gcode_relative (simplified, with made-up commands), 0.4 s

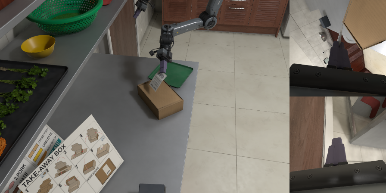R 481 -299 186, 57 0 -82, -9 99 -6, 0. L 496 481 207, 35 82 -45, -62 -16 -77, 0. Base. Camera 867 1690 1155, -15 -73 -67, -97 25 -5

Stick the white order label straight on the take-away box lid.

T1 G91 G1 X0.0 Y0.0 Z0.0 A0.0 B0.0 C0.0 S0.1
T2 G91 G1 X1.9 Y-0.6 Z-13.1 A0.0 B0.0 C0.0 S0.0
